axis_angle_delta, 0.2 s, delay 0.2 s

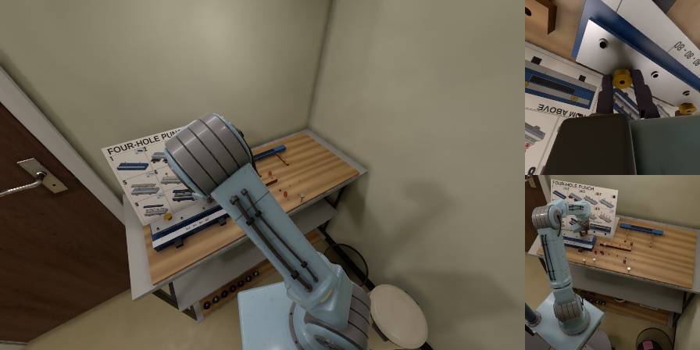R 502 263 84, 0 0 -100, -89 46 0, 25. Head -12 45. Camera 20 168 642, 69 -14 -71, -20 -98 0

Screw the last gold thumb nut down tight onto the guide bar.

position: 0.1 -0.1 -0.1; rotation: -0.02 0.01 -1.00 2.8; gripper: 3.5
head: 0.1 0.0
